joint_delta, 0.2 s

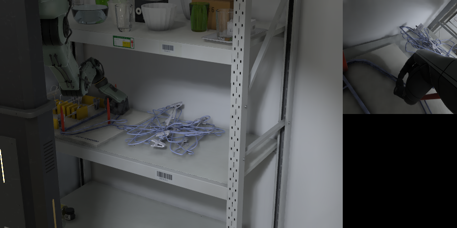R joints -24 42 50 -32 -93 99, 729 167 28, 5 11 -99, 26 -96 -9, 0, tips 23 46 129, 25 64 131, 8 54 76, -14 52 67. Torso joints 604. Base. Camera -1274 -1101 901, 84 41 -35, 44 -90 -1

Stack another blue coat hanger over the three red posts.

Rt500498500i500502500m500500500r500500500 B500500500
